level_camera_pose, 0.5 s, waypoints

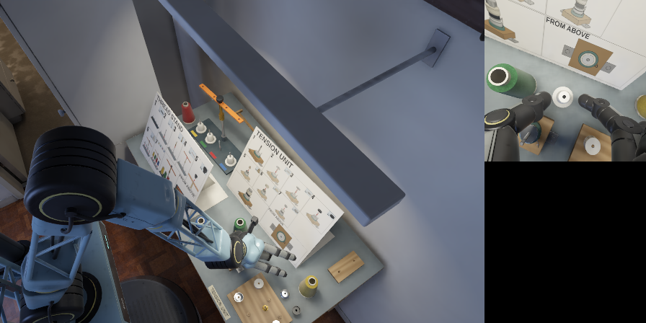R 27 1072 376, 33 87 37, 82 -7 -57, 40, tips 0 -33 176, 30 124 157, 0 30 178, -30 122 159. Base. Camera 1982, -2 83 55, 100 2 0
R507768344533587537582493443040t500500500i500500500m500500500r500500500 B500500500

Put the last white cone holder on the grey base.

R508780345532587537582493443038t500502500i500500501m500499500r500503497
